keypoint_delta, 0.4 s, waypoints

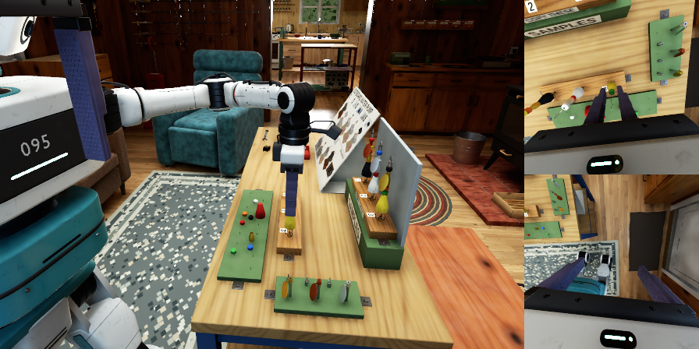R -185 118 243, 0 100 0, -29 0 -96, 128. L 69 410 679, 0 100 0, -14 0 -99, 26. Base. Camera 1318, 0 43 90, 100 0 0

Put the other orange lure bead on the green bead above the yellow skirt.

L455503524501501500502501500
